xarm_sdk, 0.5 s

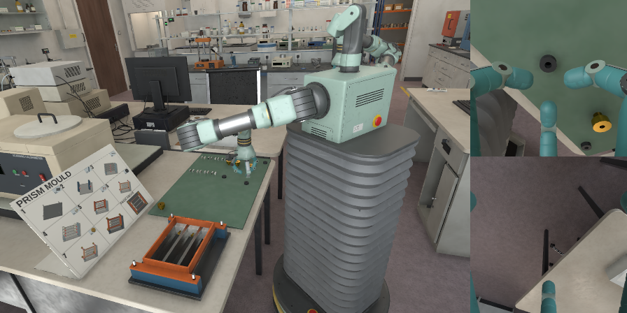R 284 -300 373, 0 0 -100, 72 70 0, 142, tips 0 -82 147, 71 41 147, -71 41 147. L 309 256 59, 0 0 -100, 81 59 0, 33, tips 0 25 133, 21 -13 133, -21 -12 133. Base. Camera -598 861 692, 76 -47 -44, -55 -84 -6
right.set_servo_cartesian([284.0, -300.3, 372.6, -180.0, -0.1, 134.2])
right.set_gripper_position(850)
right.move_thumb(0.0, -81.8, 146.7)
right.move_index(70.7, 40.8, 146.7)
right.move_middle(-70.7, 40.8, 146.7)
left.set_servo_cartesian([309.4, 255.7, 59.0, -179.9, 0.0, 125.9])
left.set_gripper_position(200)
left.move_thumb(0.0, 24.9, 132.8)
left.move_index(21.1, -12.5, 132.7)
left.move_middle(-21.4, -12.3, 132.5)
base.move(0.0, 0.0, 0.0)

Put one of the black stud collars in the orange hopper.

right.set_servo_cartesian([284.2, -300.3, 372.6, -180.0, -0.1, 134.2])
left.set_servo_cartesian([308.9, 256.1, 28.8, -179.9, 0.1, 125.8])
left.move_thumb(0.0, 23.9, 132.4)
left.move_index(21.0, -12.8, 132.4)
left.move_middle(-21.3, -12.6, 133.1)
